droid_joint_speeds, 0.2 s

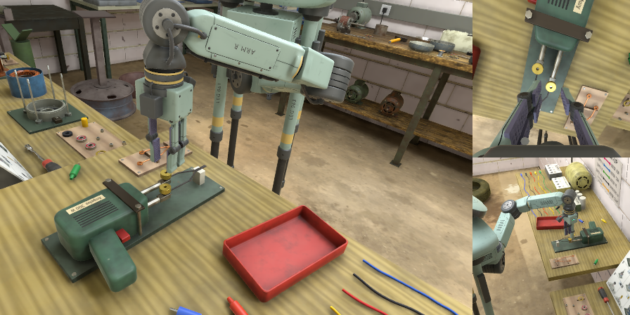R joints -46 106 73 94 72 105 134, 721 -31 999, 0 0 -100, -13 -99 0, 34. Torso joints 609. Camera 1180 226 1336, -82 -21 -53, -31 95 11

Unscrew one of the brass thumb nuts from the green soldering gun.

[0.00, -0.01, 0.01, -0.01, 0.00, 0.00, 0.03, 0.71, 0.000]
